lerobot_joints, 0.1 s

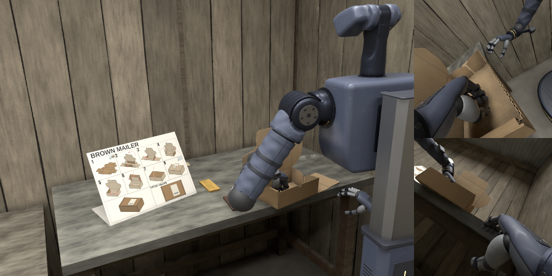R joints -21 11 -2 69 -29 62 30, 363 -166 745, 74 50 -45, 37 25 89, 69, tips 15 5 124, 21 89 125, 4 89 125, -12 90 122, -27 89 109. L joints 4 34 -26 109 -119 63 134, 399 125 819, 4 -10 -99, -31 95 -10, 10, tips 15 -35 124, 21 -59 125, 4 -60 125, -13 -60 121, -27 -62 110. Torso joints 769. Base. Camera -893 744 1522, 93 -22 -30, -24 -97 -4
{"right_j1.pos": -21.1, "right_j2.pos": 11.1, "right_j3.pos": -2.2, "right_j4.pos": 69.3, "right_j5.pos": -28.6, "right_j6.pos": 61.9, "right_j7.pos": 30.1, "right_grip.pos": 72, "right_thumb_x.pos": 14.8, "right_thumb_y.pos": 4.7, "right_thumb_z.pos": 124.2, "right_index_x.pos": 20.8, "right_index_y.pos": 89.0, "right_index_z.pos": 125.3, "right_middle_x.pos": 4.3, "right_middle_y.pos": 89.4, "right_middle_z.pos": 125.5, "right_ring_x.pos": -12.5, "right_ring_y.pos": 89.8, "right_ring_z.pos": 121.8, "right_little_x.pos": -27.3, "right_little_y.pos": 88.6, "right_little_z.pos": 108.9, "left_j1.pos": 3.7, "left_j2.pos": 33.8, "left_j3.pos": -26.1, "left_j4.pos": 108.6, "left_j5.pos": -118.7, "left_j6.pos": 62.9, "left_j7.pos": 133.8, "left_grip.pos": 10, "left_thumb_x.pos": 15.3, "left_thumb_y.pos": -34.5, "left_thumb_z.pos": 124.3, "left_index_x.pos": 20.9, "left_index_y.pos": -59.2, "left_index_z.pos": 125.3, "left_middle_x.pos": 4.3, "left_middle_y.pos": -59.6, "left_middle_z.pos": 125.4, "left_ring_x.pos": -12.9, "left_ring_y.pos": -59.8, "left_ring_z.pos": 121.3, "left_little_x.pos": -27.1, "left_little_y.pos": -62.2, "left_little_z.pos": 109.6, "t1.pos": 769.2, "forward.pos": 0.0, "left.pos": 0.0, "turn_left.pos": 0.0}

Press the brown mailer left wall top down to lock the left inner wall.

{"right_j1.pos": -20.7, "right_j2.pos": 11.5, "right_j3.pos": -3.0, "right_j4.pos": 68.7, "right_j5.pos": -28.0, "right_j6.pos": 61.7, "right_j7.pos": 29.8, "right_grip.pos": 72, "right_thumb_x.pos": 14.9, "right_thumb_y.pos": 4.2, "right_thumb_z.pos": 124.2, "right_index_x.pos": 20.7, "right_index_y.pos": 89.2, "right_index_z.pos": 125.2, "right_middle_x.pos": 4.3, "right_middle_y.pos": 89.5, "right_middle_z.pos": 125.5, "right_ring_x.pos": -12.5, "right_ring_y.pos": 90.0, "right_ring_z.pos": 121.8, "right_little_x.pos": -27.3, "right_little_y.pos": 88.6, "right_little_z.pos": 108.9, "left_j1.pos": 3.3, "left_j2.pos": 33.5, "left_j3.pos": -26.4, "left_j4.pos": 107.0, "left_j5.pos": -118.2, "left_j6.pos": 62.0, "left_j7.pos": 132.3, "left_grip.pos": 13, "left_thumb_x.pos": 15.1, "left_thumb_y.pos": -32.1, "left_thumb_z.pos": 125.1, "left_index_x.pos": 20.9, "left_index_y.pos": -59.1, "left_index_z.pos": 125.3, "left_middle_x.pos": 4.0, "left_middle_y.pos": -59.9, "left_middle_z.pos": 125.5, "left_ring_x.pos": -12.9, "left_ring_y.pos": -59.8, "left_ring_z.pos": 121.3, "left_little_x.pos": -27.2, "left_little_y.pos": -62.3, "left_little_z.pos": 109.6, "t1.pos": 768.1, "forward.pos": 0.0, "left.pos": 0.0, "turn_left.pos": 0.0}
